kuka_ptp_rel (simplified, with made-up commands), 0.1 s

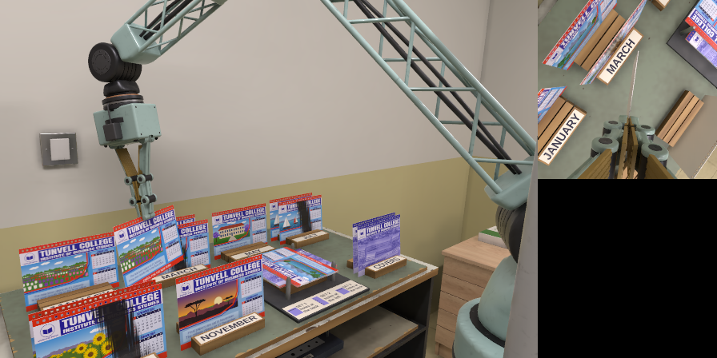R joints -30 39 83 1 69 91, 718 400 241, -18 -9 -98, -86 -47 20, 0. Torso joints 157. Camera -147 731 498, 76 -62 -20, -63 -78 2

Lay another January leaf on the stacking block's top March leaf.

PTP_REL {A1 0.75, A2 -0.91, A3 1.75, A4 -0.94, A5 -0.06, A6 -4.28}
